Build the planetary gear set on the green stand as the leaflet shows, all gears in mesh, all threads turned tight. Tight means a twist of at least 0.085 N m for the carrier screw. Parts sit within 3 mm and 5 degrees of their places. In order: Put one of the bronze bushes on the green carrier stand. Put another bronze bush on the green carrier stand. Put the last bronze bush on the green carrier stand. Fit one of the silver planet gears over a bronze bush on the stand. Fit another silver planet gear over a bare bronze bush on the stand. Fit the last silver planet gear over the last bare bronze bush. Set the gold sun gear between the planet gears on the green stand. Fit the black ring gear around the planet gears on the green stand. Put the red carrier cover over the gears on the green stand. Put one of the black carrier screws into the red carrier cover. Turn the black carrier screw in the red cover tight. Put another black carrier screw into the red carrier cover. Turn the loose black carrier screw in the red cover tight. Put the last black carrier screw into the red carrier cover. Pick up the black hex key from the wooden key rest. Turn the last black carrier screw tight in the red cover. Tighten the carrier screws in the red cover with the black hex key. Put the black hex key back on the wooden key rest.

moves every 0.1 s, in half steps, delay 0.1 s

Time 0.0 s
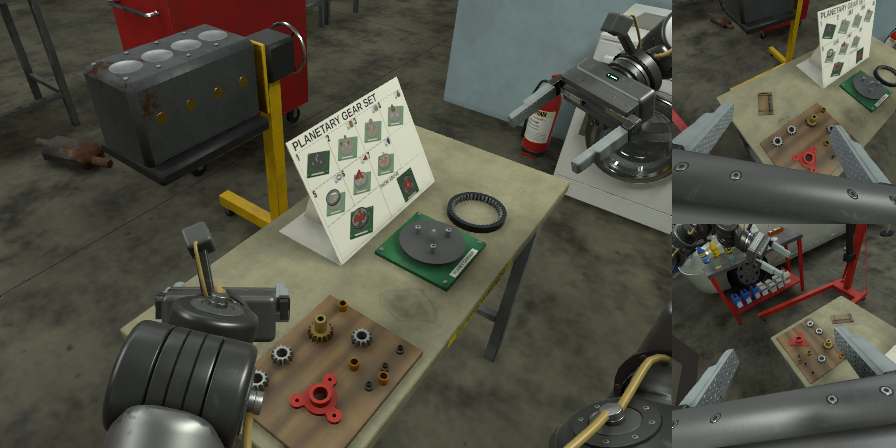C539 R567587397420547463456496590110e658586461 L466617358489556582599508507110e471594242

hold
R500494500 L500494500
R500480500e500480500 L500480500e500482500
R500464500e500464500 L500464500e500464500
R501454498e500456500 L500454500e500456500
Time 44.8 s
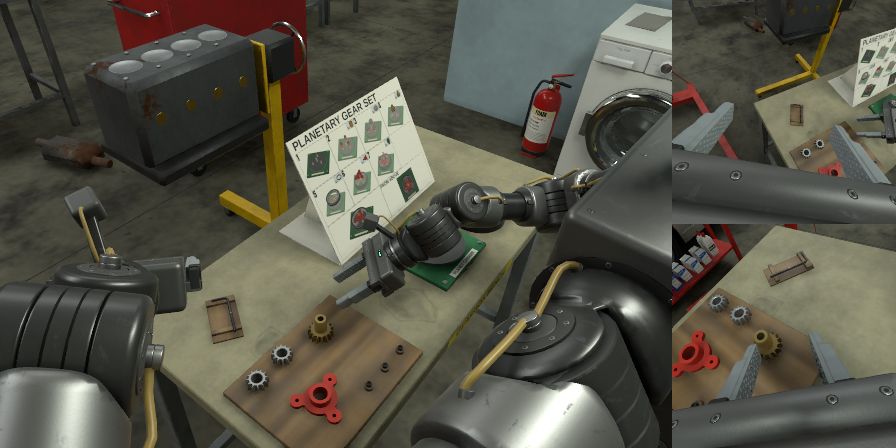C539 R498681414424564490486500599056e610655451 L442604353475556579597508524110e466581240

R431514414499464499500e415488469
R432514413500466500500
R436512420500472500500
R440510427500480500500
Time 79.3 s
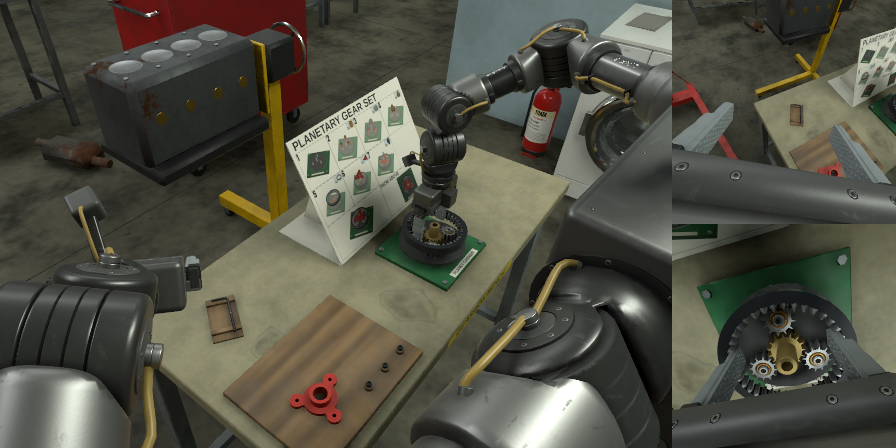C539 R553689472500600499562501578094e605591485 L442604354475556579597508524110e466581240

R501510499
R501516499
R499516499
R500512500
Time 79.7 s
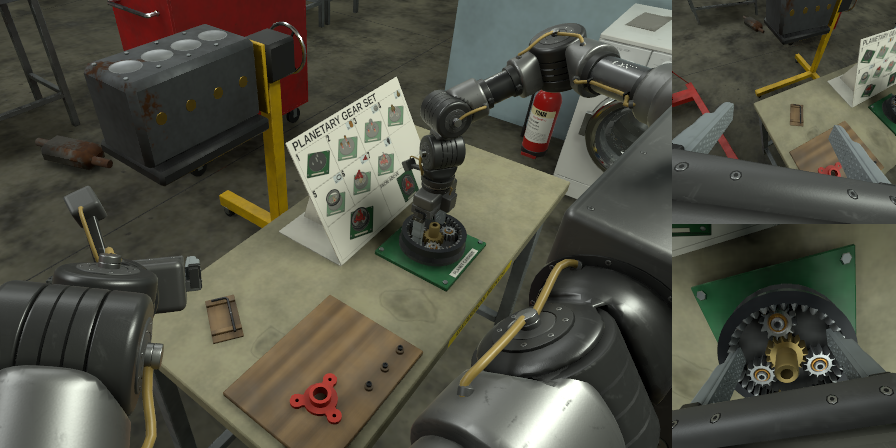C539 R553692472500600499562501578094e605593485 L442604354475556579597508524110e466581240

R501506499
R501502499
R500500497
hold
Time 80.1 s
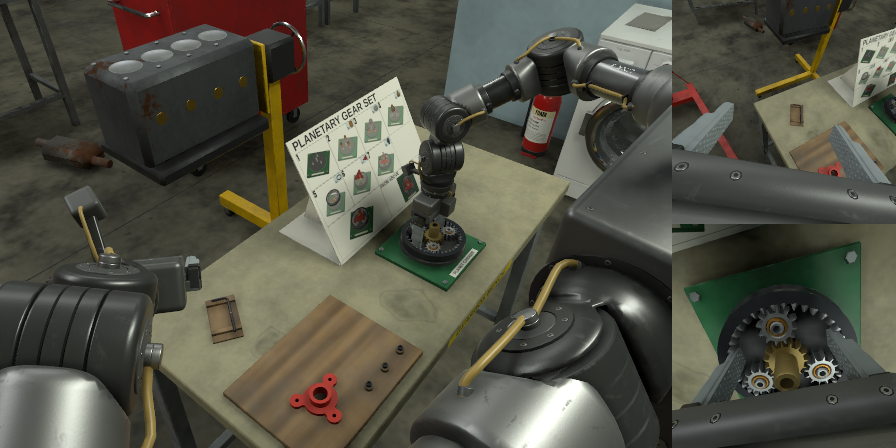C539 R553695472500600500562500578093e604595485 L442604354475556579597508524110e466581240

R499498499500500500500
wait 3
R500498500500500500490
hold
hold
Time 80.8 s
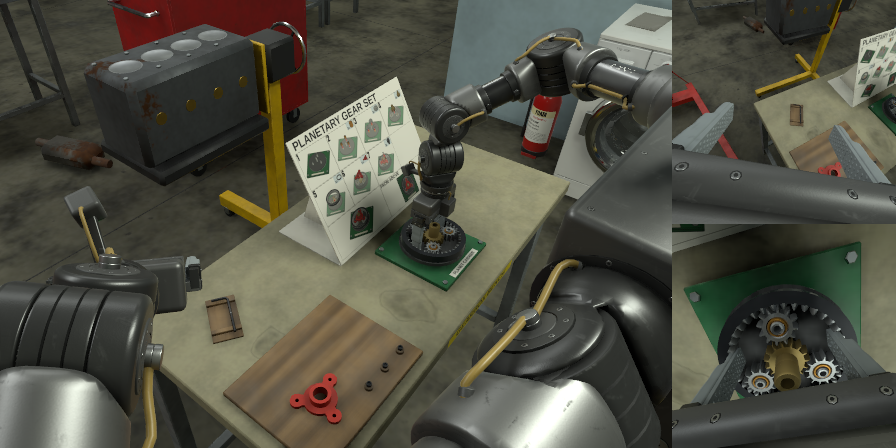C539 R553695472500600500562500578093e604595484 L442604354475556579597508524110e466581240

hold
hold
hold
R501482499
R501460499
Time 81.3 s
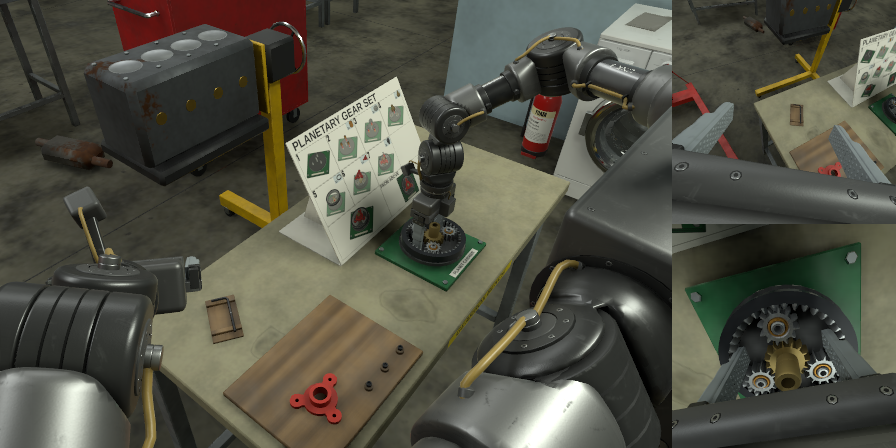C539 R553695472500600500562500578084e604595485 L442604353475556579597508524110e466581240

R500440497
R501430486499498501472
R496430460501492507500
R493438436502486514500
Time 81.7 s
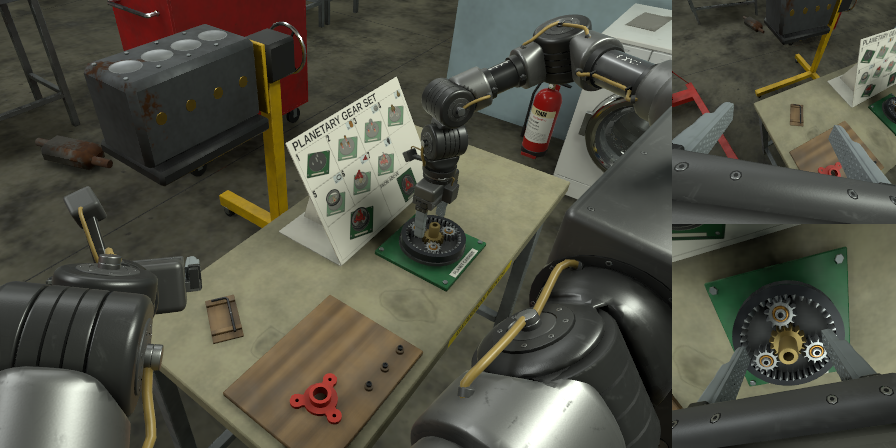C539 R553683471499600500562501579084e606588486 L442604353475556579597508524110e466581240

R492458416503480521500e508478503
R491480406503476524500e500496500
R490492402503474524500
R488498400503474524500
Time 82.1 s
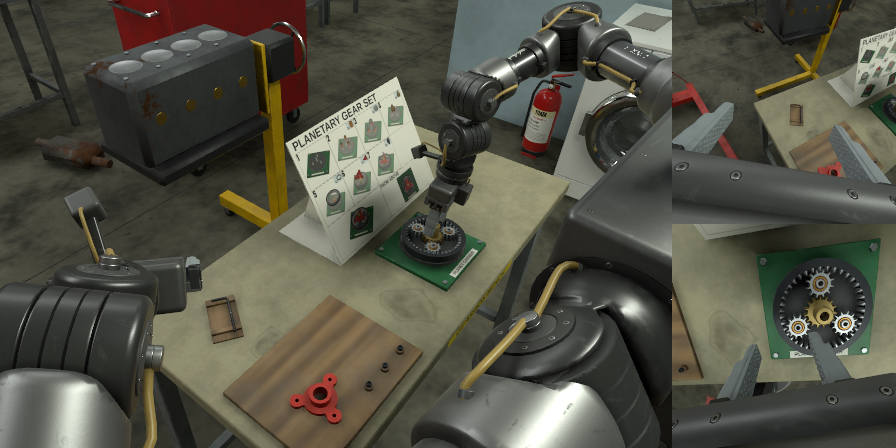C539 R551674454485599501549506587056e607584486 L442604353476556579597508524110e466581240

R488500400503474524500
R488500400503476524500
R490500399503476524500
R490500399504474526500
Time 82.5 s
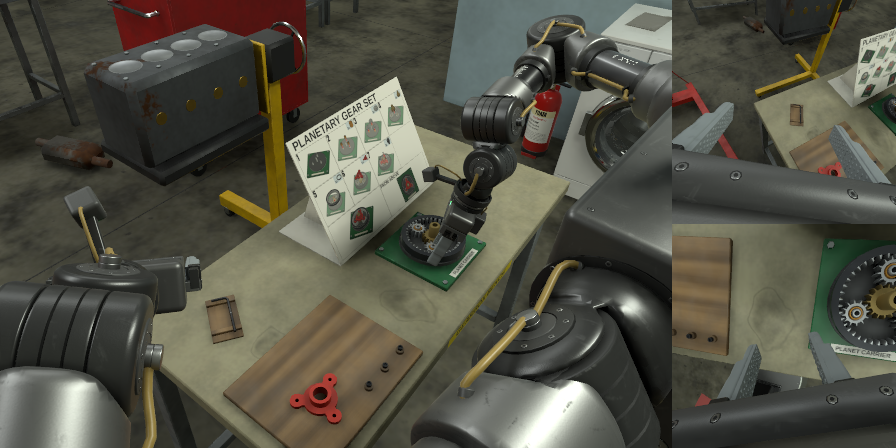C539 R548673433467594499530511595056e600590484 L442604354475556579597508524110e466581240

R487500399504474526500
R481502401503476524500e417540453
R468506405503476524500e426550451
R458508409503474524500
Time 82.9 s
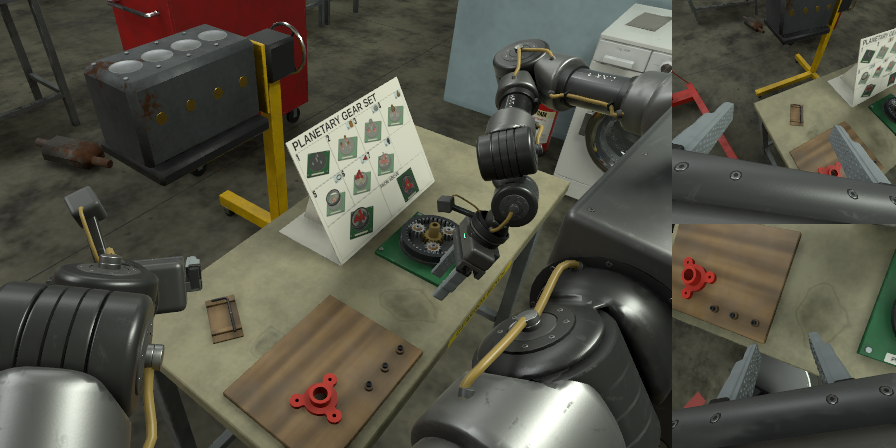C539 R546673411451587494510512599056e584599476 L442604354475556579597508524110e466581240

R449512419503476524500
R443516433503478524500
R442518447503480521500
R441516461502480520500
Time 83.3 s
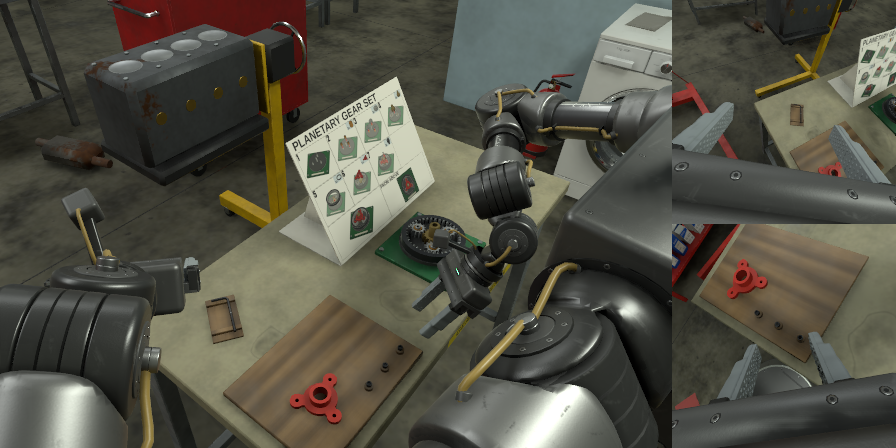C539 R534676393438577486490510599056e583620467 L441604353476556579597508524110e466581240

R437516466502480520500e595610465
R428518465504480523500e563582459
R416520460504478526500
R417522462503482521500
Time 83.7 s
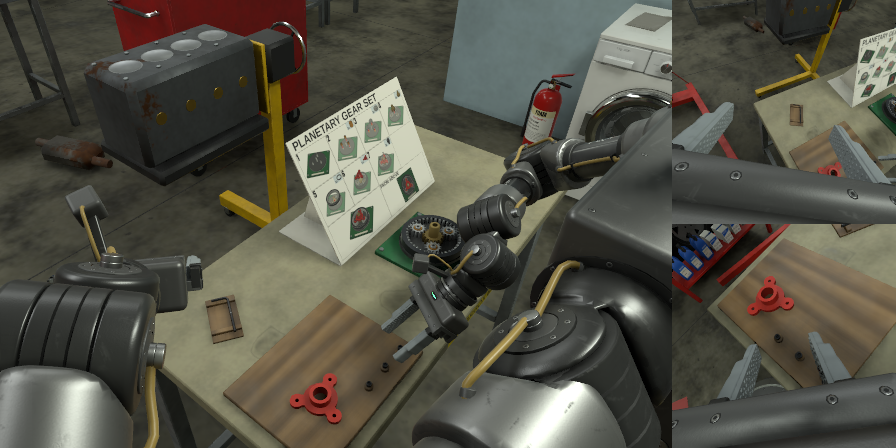C539 R521680384431569478475505597056e599643460 L442604354475556579597508524110e466581240

R424520466501488516500
R438518473500494508500
R453514481
R472508490
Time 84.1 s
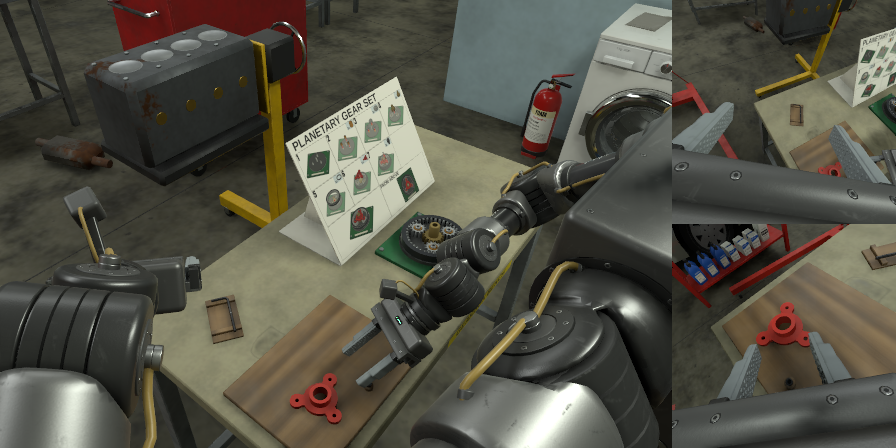C539 R507685376426562472465500594056e595650450 L442604353475556579597508524110e466582240

hold
hold
hold
R500500500
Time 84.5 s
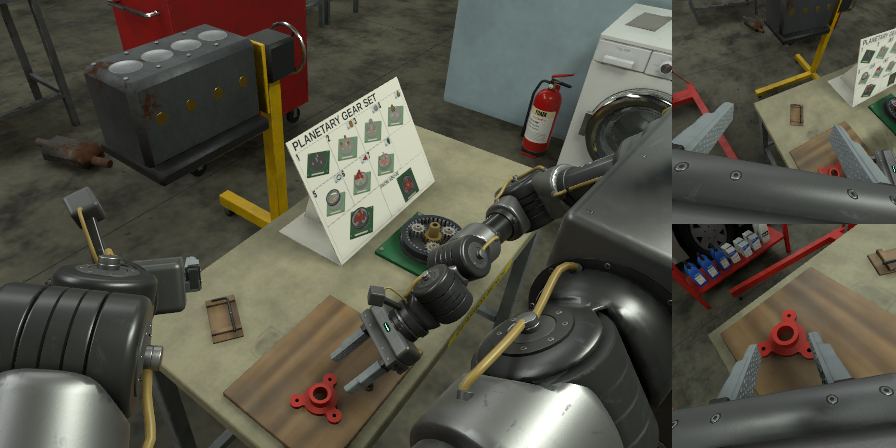C539 R502686374426561472465500594056e593650448 L442604353475556579597508524110e466582240

hold
R494504497
R485516495
R475526490
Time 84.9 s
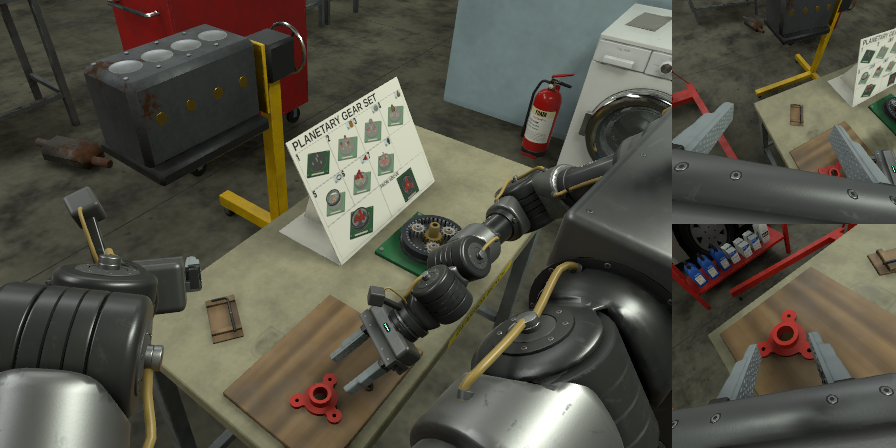C539 R501687374426561472465500594056e593650448 L442604353475556579597508524110e466582240

R469530490
R469530490
R474528489
R481522490
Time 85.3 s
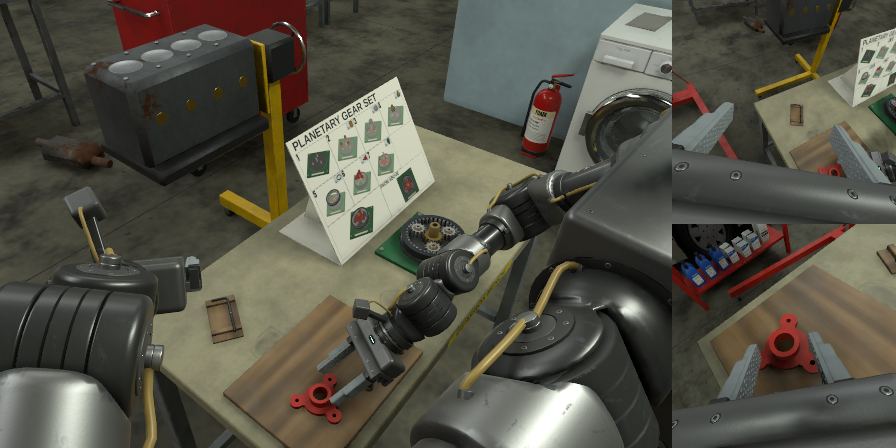C539 R495693372426561472465500594056e589652443 L442604353475556579597508524110e466582240

R485516495
R490510498
hold
hold
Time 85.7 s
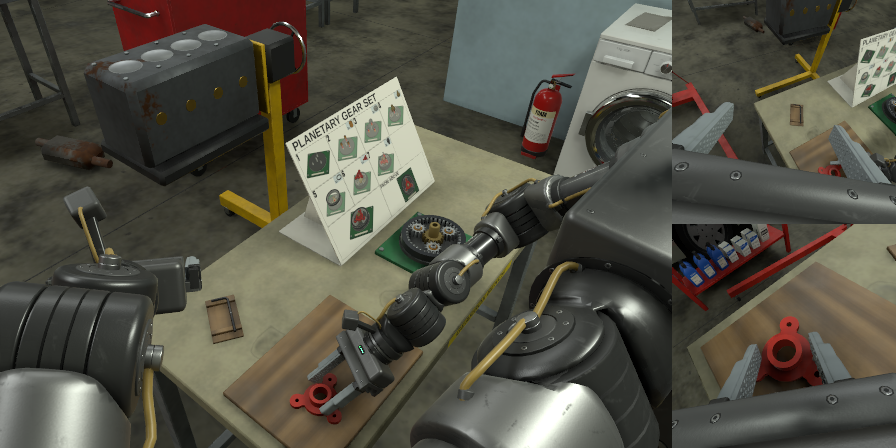C539 R491697371426561472465500594056e587653440 L442604353475556579597508524110e466582240

hold
R500498500500500500460
R500498500500500500460
R500500500500500500460
hold
R501500499500500500460
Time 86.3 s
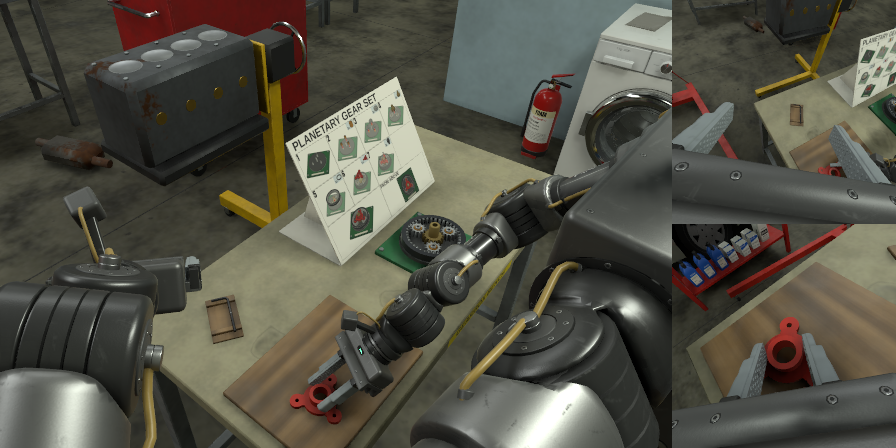C539 R491697370426561472465500594037e587653440 L442604353475556579597508524110e466582240

R501500499500500500490
R501492501500500500490
R501474501500500500490
R505456509
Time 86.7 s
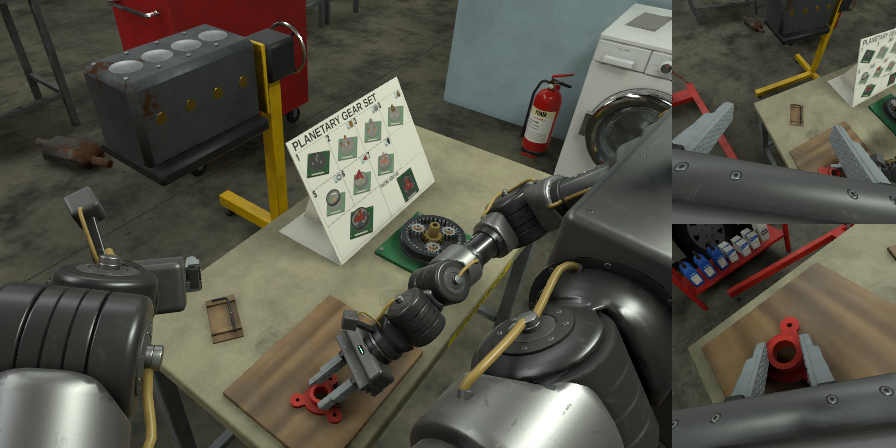C539 R492695371426561472465500594036e587653440 L442604353475556579597508524110e466582240

R516446523
R529450547500504500500
R543464572500512500500
R554478586500518500500
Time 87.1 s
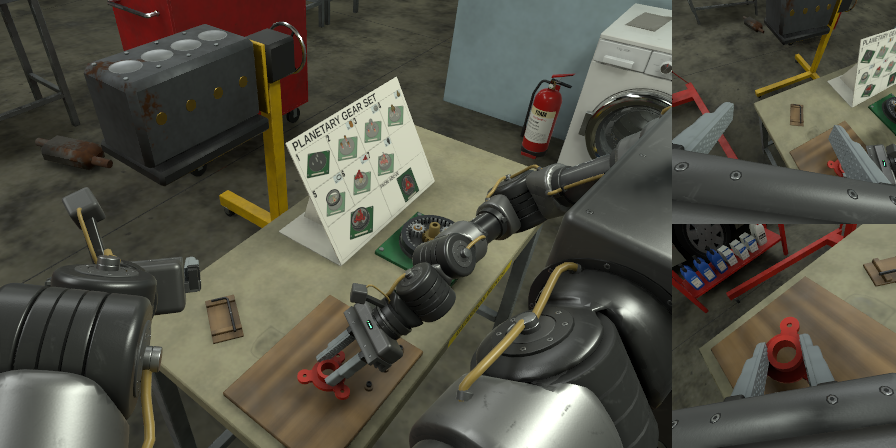C539 R496685377425561474467500594036e589649447 L442604353476556579597508524110e466581240

R556486592500520500500
R556488592500522500500
R555488591501524501500
R555490591501524501500
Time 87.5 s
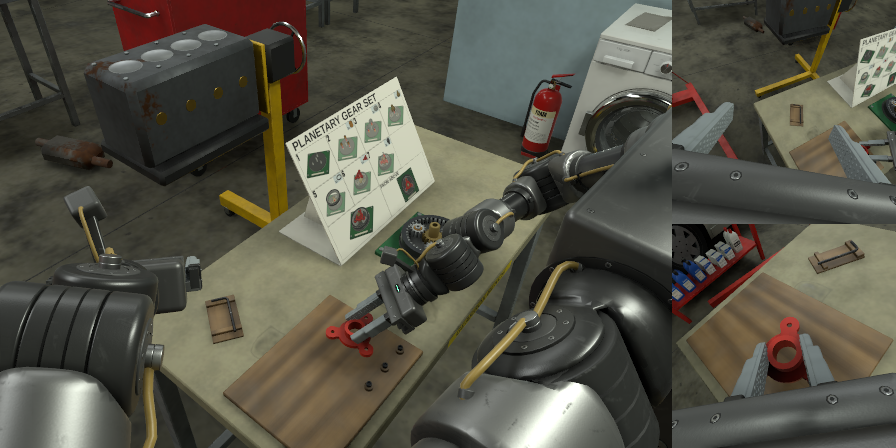C539 R508682397422561486482500598036e604647458 L442604354476556579597508524110e466581240

R556490592500524500500
R556488592500524500500
R556488592500524500500
R555488591500522500500
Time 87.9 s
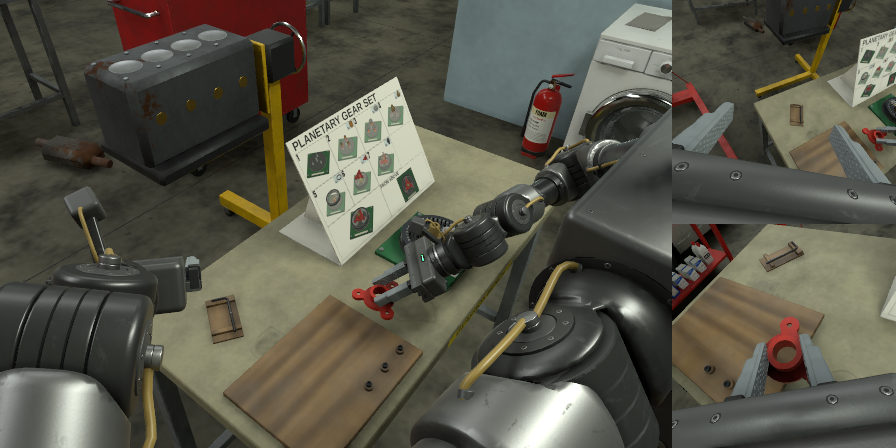C539 R520679417421561500500500600036e622644465 L442604354476556579597508524110e466581240

R556490589500522500500
R558490591501524501500
R558490591501524501500
R556488592500524500500
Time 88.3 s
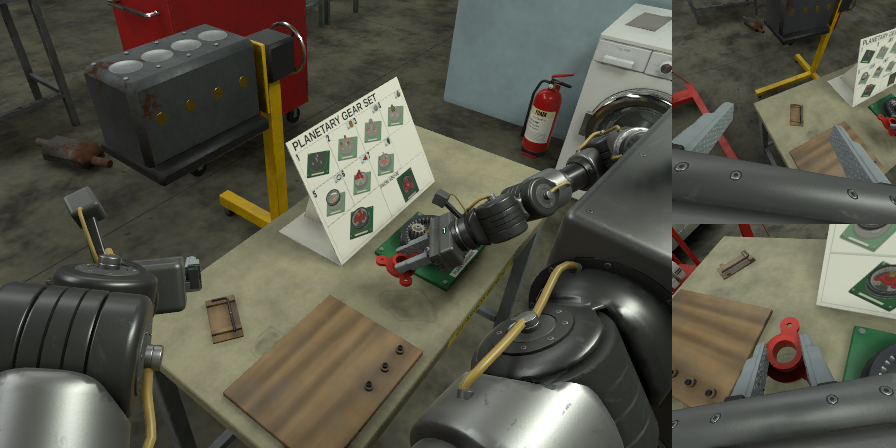C539 R532677437422561514517500599036e639638470 L442604353476556579597508524110e466581240

R556488592500524500500e563450519
R556488589500524500500
R556488589500522500500
R554492584500518500500
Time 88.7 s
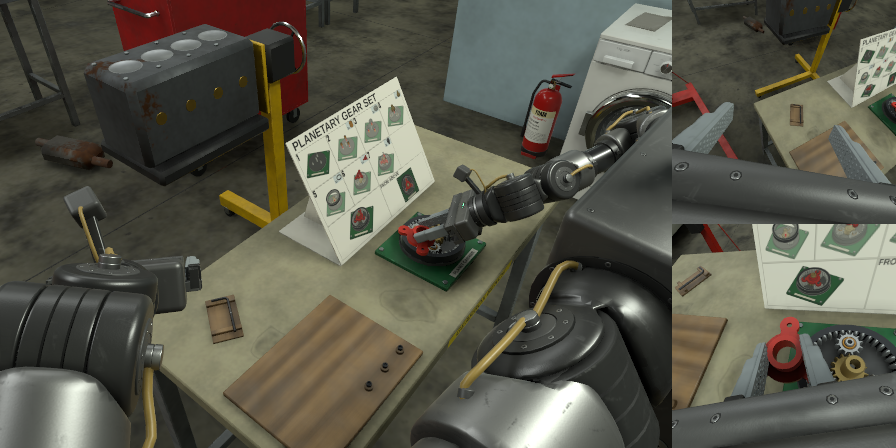C539 R544675456425561527534500594036e653628473 L442604354476556579597508524110e466581240

R546500572500512500500
R534510553
R520520531
R509522513
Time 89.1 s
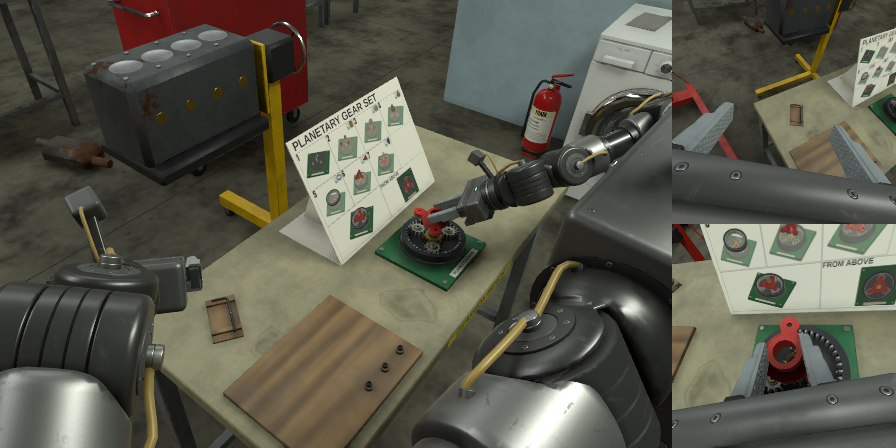C539 R553676470427561532541500591036e664619474 L442604354475556579597508524110e466581240

hold
hold
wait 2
R500502500
R497504500500502500500
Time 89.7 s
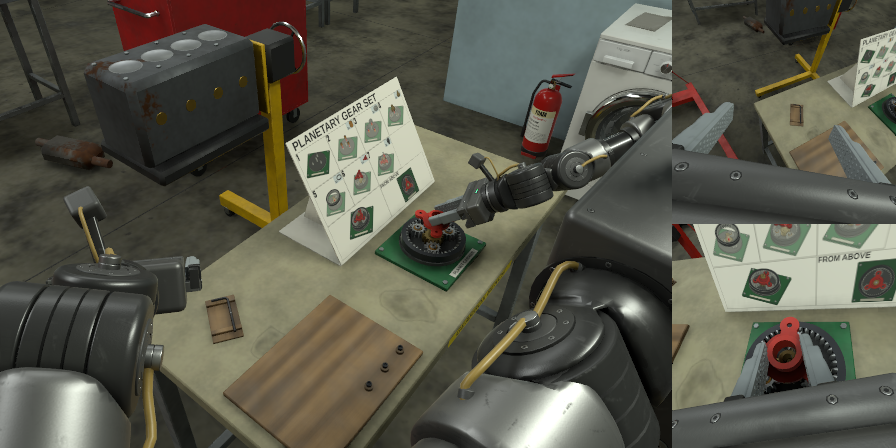C539 R554678471428561532541500591036e665620474 L442604353475556579597508524110e466581240

R497506500
R499506499
R500510497
R501514499
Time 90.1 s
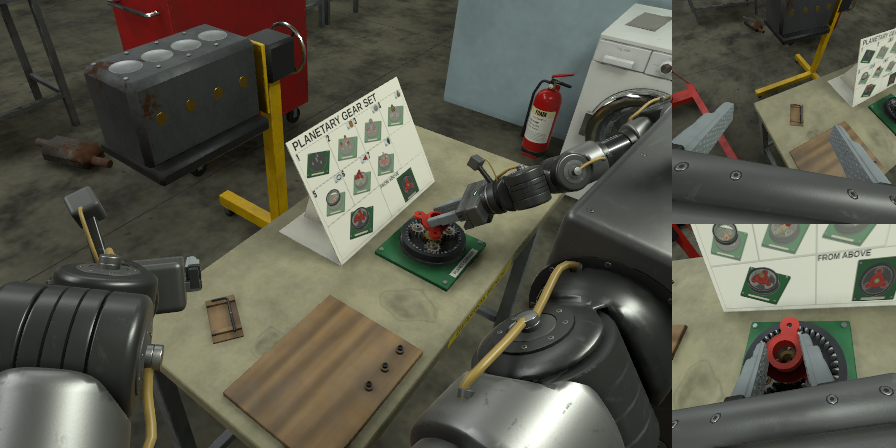C539 R553679471428561533542500591036e664621473 L442604353475556579597508524110e466581240

R500520500
R500522500
R500524500
R501524499
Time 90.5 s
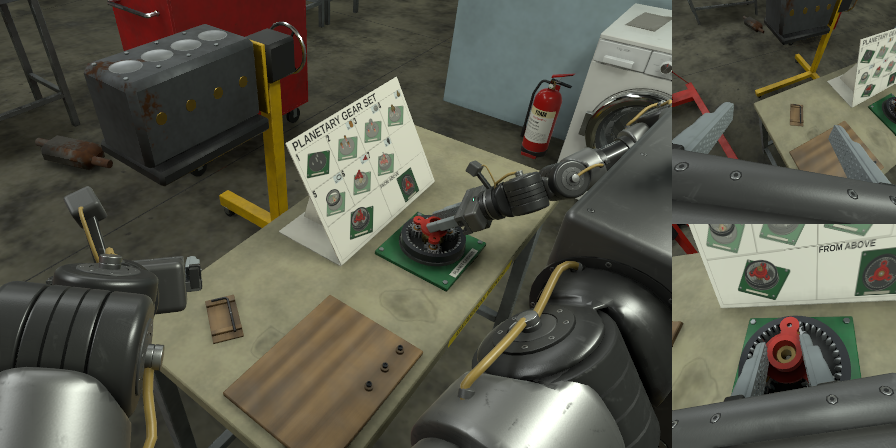C539 R553683471428561533541500591036e664623472 L442604353475556579597508524110e466581240

R500518500
R500512500
hold
hold
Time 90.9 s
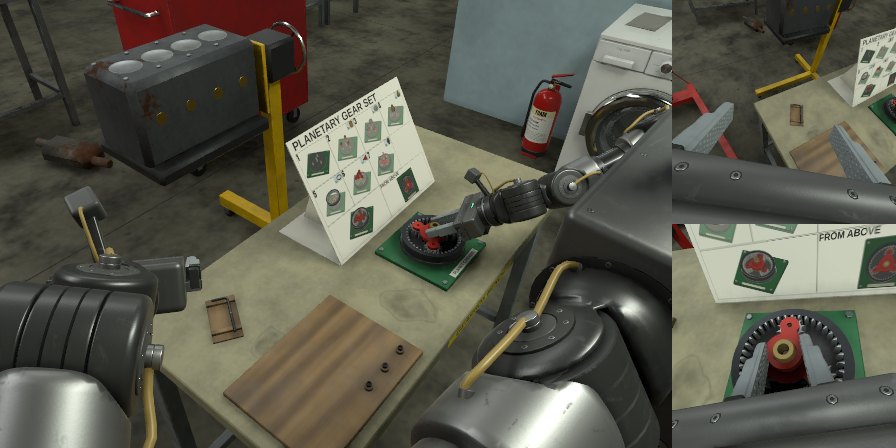C539 R553687471428561533541500591036e663626471 L442604353475556579597508524110e466581240

hold
R500504500500500500512
hold
hold
hold
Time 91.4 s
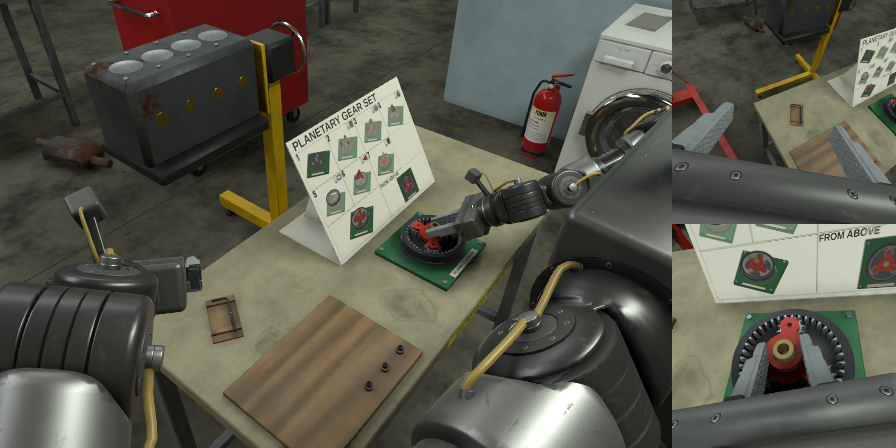C539 R553687471428561533541500591043e663626471 L442604353475556579597508524110e466581240

hold
hold
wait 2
R507484496
R515466492
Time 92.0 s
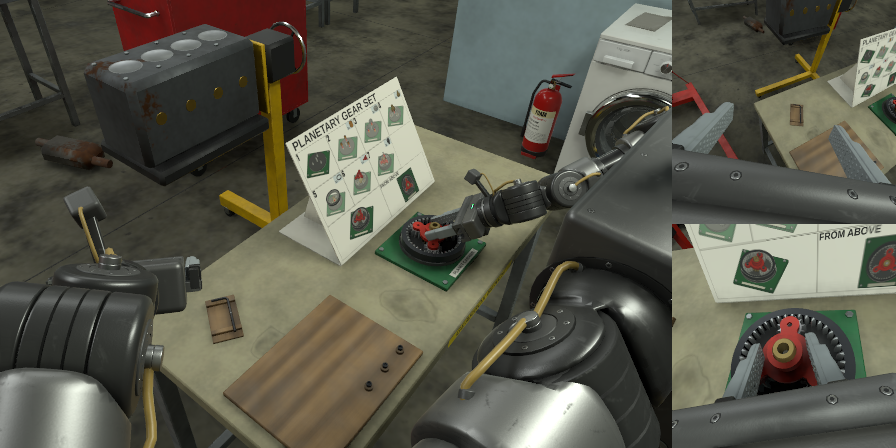C539 R553687471428561533541500591048e663626471 L442604353475556579597508524110e466581240

R515448484500498497500
R512440468499494493475
R499450448498486483500e473458533
R485472433497480476500e431464543
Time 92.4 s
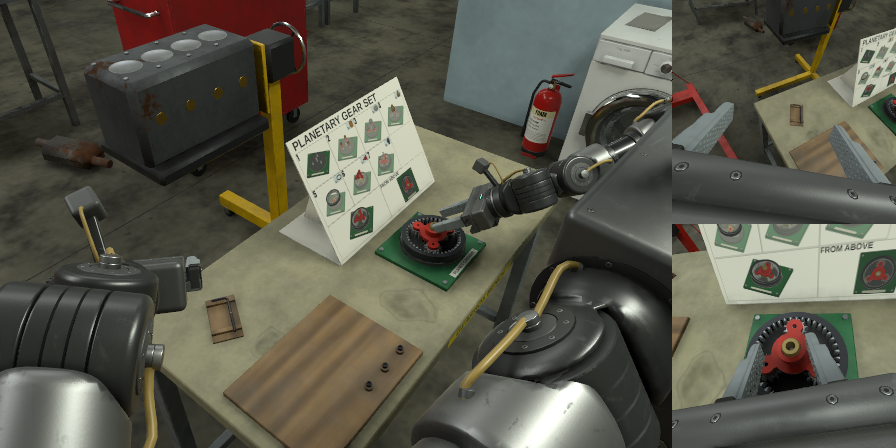C539 R556678467429563531540499592048e666620473 L442604353475556579597508524110e466581240

R474490426499478472500e388472549
R470500425499478472500e349468547
R470504428499478472500e320458539
R471506429500478470500e302450525
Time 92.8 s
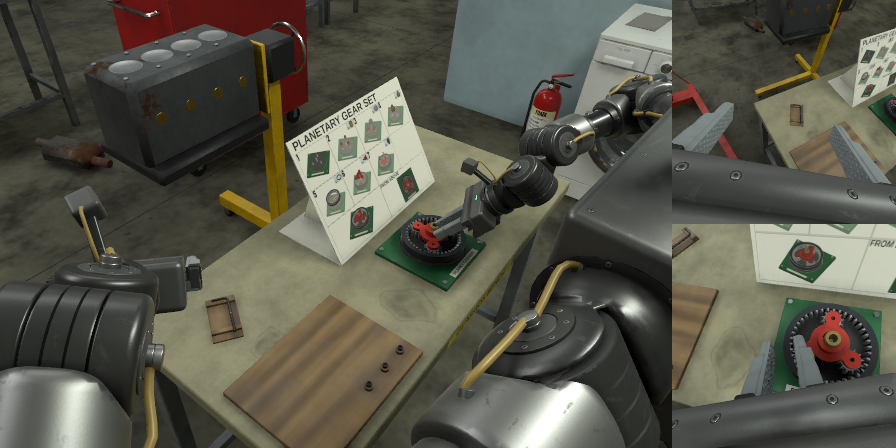C539 R552674451437575520525495597023e645614482 L442604354475556579597508524110e466581240

R471506432500478467500e302442504
R470506430500478467500e308430484
R471510429499480469500e326420468
R474512429500480470500e344424455
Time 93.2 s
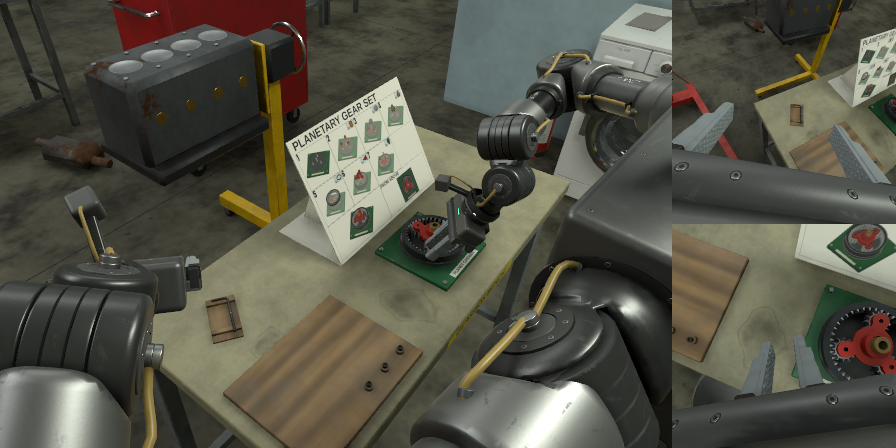C539 R546675436451587511507491599023e606602484 L442604354475556579597508524110e466581240

R472512431500478470500e367440445
R474512429500478470500e387462440
R474514429499478472500e406482437
R474514429499478472500e412482432
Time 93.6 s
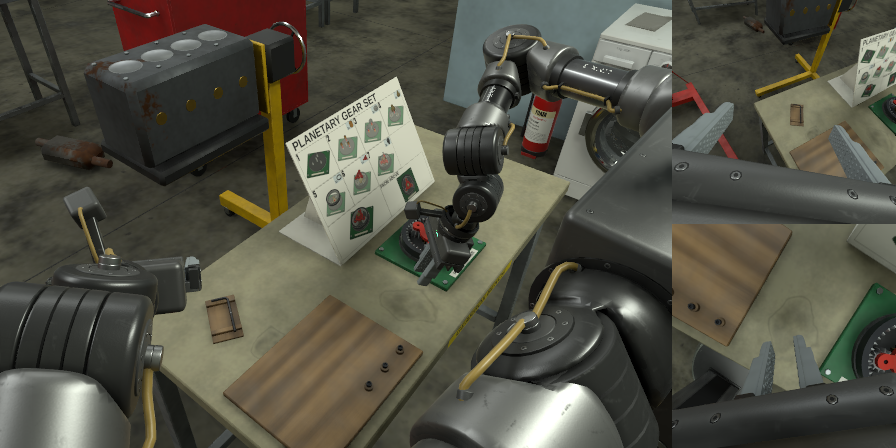C539 R540677423468594506492491599023e577590473 L442604353475556579597508524110e466581240

R474516429499478472500e415478426
R472516431497478473500e427488428
R472522433497482476500
R476528441498486480500
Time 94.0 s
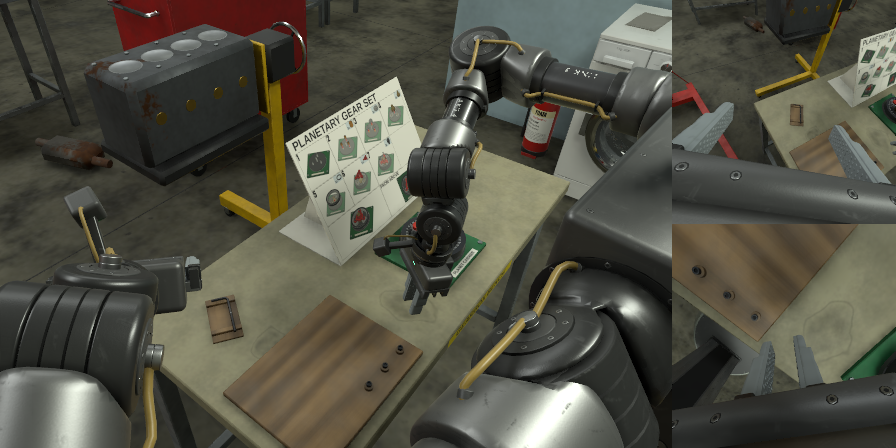C539 R534681406490600501472496596023e559586457 L442604353475556579597508524110e466582240

R485536460501490489500
R492538483
R499526496500500500500
hold
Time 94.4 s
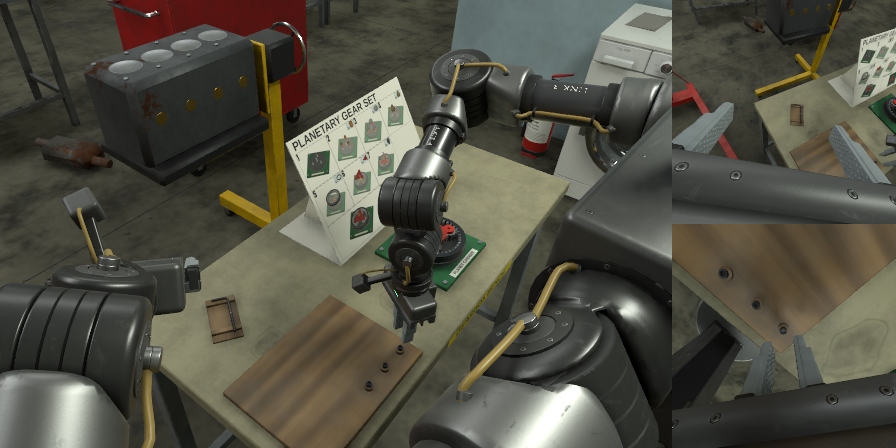C539 R530689397500600501465499594023e551592447 L442604353475556579597508524110e466582240

hold
R500500500
R500502500
R500516500
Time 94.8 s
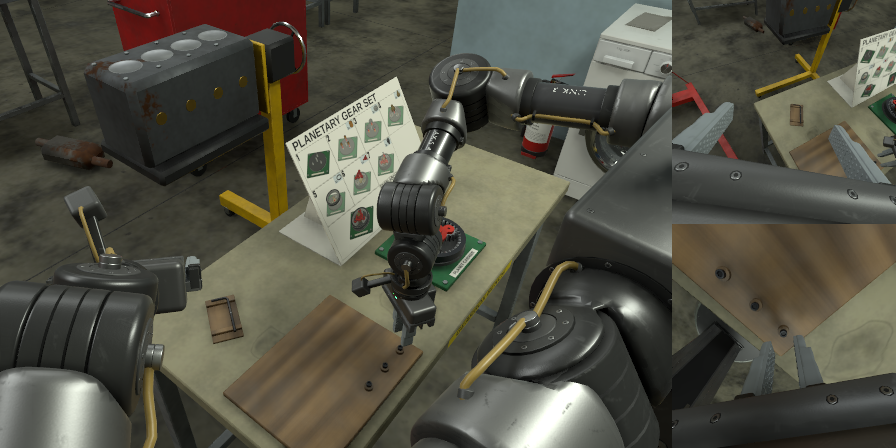C539 R530690397500600500465500594023e551593446 L442604353475556579597508524110e466582240

R500528500
R500532500
R501530501
R501524501
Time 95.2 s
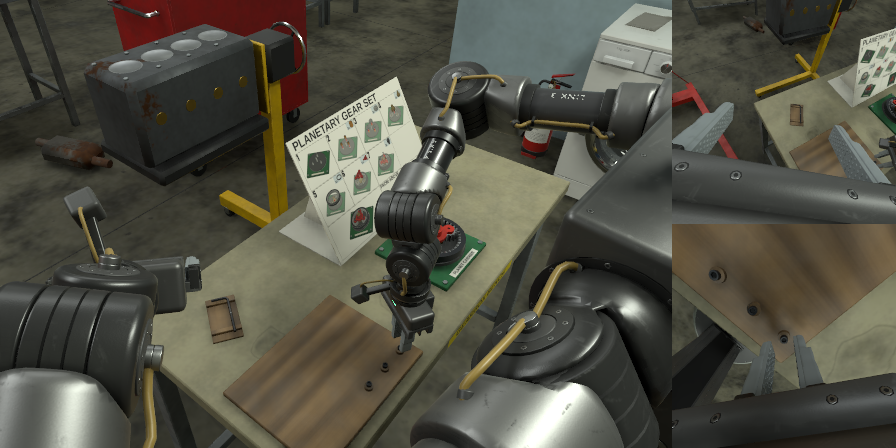C539 R530695397500600500465500594023e551597446 L442604353475556579597508524110e466582240

R500518500
hold
hold
R500500500
